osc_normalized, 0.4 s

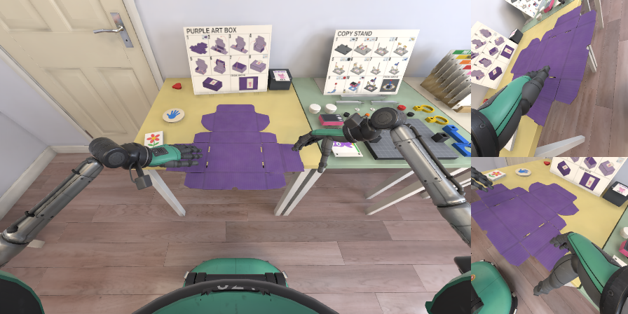R 464 -241 846, -32 32 -89, 89 42 -17, 96, tips 15 -12 123, 21 106 124, 4 106 125, -13 107 121, -28 104 102. L 429 199 809, 4 3 -100, -70 71 -1, 28, tips 55 -104 75, 26 -140 101, 4 -154 102, -18 -145 98, -39 -121 88. Base. Head 0 45. Camera 138 0 1278, 61 0 -80, 0 -100 0

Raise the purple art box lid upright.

[0.266, -0.003, 0.017, 0.345, 0.159, -0.239, -1.00, 0.000, 0.000, 0.000, 0.000, 0.000, 0.000, 0.000, 0.000, 0.000, 0.000, 0.000, 0.000, 0.000, 0.000, 0.000, 0.135, -0.161, -0.102, -0.083, -0.184, -0.166, 0.41, 0.000, 0.000, 0.000, 0.000, 0.000, 0.000, 0.000, 0.000, 0.000, 0.000, 0.000, 0.000, 0.000, 0.000, 0.000, 0.000, 0.000, 0.000, 0.000, 0.000]
